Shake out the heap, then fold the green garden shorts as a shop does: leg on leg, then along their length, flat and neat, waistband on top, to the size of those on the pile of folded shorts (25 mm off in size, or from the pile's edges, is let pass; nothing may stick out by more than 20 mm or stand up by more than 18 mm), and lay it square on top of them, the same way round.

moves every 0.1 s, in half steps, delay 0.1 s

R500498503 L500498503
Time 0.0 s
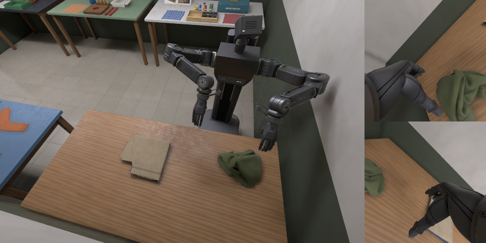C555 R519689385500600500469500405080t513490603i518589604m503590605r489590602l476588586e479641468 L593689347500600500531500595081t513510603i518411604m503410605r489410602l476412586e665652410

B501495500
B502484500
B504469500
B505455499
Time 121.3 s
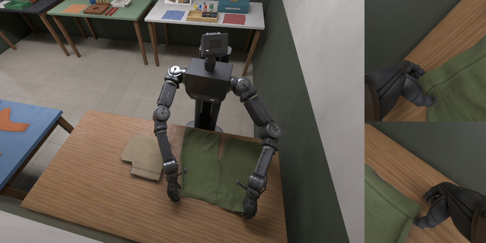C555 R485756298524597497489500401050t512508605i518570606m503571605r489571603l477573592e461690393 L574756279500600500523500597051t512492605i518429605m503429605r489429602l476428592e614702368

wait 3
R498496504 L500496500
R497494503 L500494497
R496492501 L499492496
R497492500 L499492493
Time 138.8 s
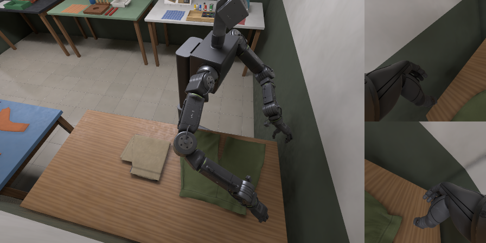C555 R574717273500600500585500447047t513510605i518569605m503569605r489569603l477571592e495652326 L633717363505597477416517552048t512491605i518431606m503430605r489431602l477429592e625680462

R501544510500486503500t500504500i500495500m500495500r500495500l499498499 L489544530507492508500t500496500i500505500m500505500r500505500l500504500
R501560513500482503500t500504500i500496500m500495500r500496500l499498500 L488558535509488511500t500496500i500505500m500505500r500505500l500504500
R502570514500480503500t500501500i500499500m500499500 L488570537512486514500t500496500
R502574511501478502500t500506499i500497499m500498499l500498500 L489576533512486514500t500498500
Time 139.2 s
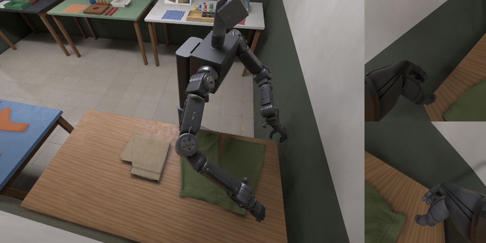C555 R575726274499600501590502455035t513515605i518563605m503563605r489563603l476565592e498658326 L631726369501598482413510548035t513485605i518438606m503437606r489438602l477435592e622685464

R501578510501476502500t500501500i500499500m500499500 L491580529512486514500t501491499i500505499m500503499e480520499
R499580508501476502500t500505500i500497500m500498500 L493580522512486514500t500498500i500501500m500501500
R501580507500478503500t501512498i500494499m500496499 L495580515512486514500i500499500
R500574506498484501500t500499500i500501500m500499500 L497574508m500499500
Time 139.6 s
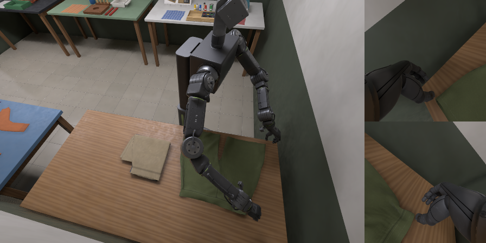C555 R575740275498600501595503468026t513521604i518559605m503561605r489563603l477564592e504667328 L630740373494599488409499540030t513481605i518440605m503439606r489438602l477436592e619688463

R500566506m500501500 L498566504
R498550504 L498550504
R498534504i500501500 L498534504
hold
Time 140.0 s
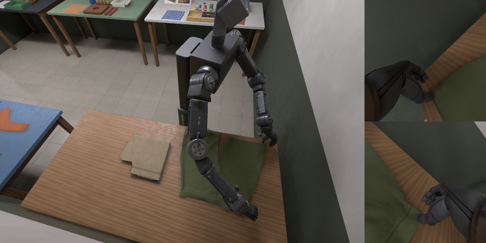C555 R575750276497600501596503472032t513517604i518562605m503561605r489563603l477564592e510673331 L630750373492599490408497539031t513482605i518439605m503438605r489438602l477436592e615691462

R500506503
L500500503500500500500
hold
hold
